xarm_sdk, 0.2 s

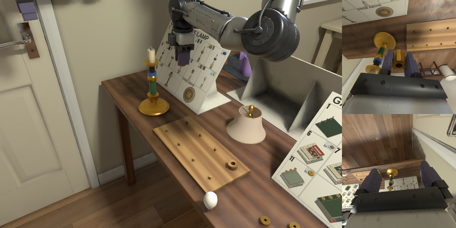R 633 -225 408, 0 0 -100, 0 -100 0, 94. L 212 19 244, 0 0 -100, 30 95 0, 29. Base. Camera 688 705 615, -43 -68 -59, -85 53 0
right.set_servo_cartesian([633.5, -225.0, 407.8, 180.0, 0.0, 0.0])
right.set_gripper_position(850)
left.set_servo_cartesian([212.2, 19.2, 243.5, -179.8, 0.0, 162.6])
left.set_gripper_position(264)
base.move(0.0, 0.0, 0.0)

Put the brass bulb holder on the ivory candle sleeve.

right.set_servo_cartesian([633.5, -225.1, 407.9, 180.0, 0.0, 0.0])
left.set_servo_cartesian([232.9, -9.1, 289.0, -179.8, 0.0, 163.3])
left.set_gripper_position(175)
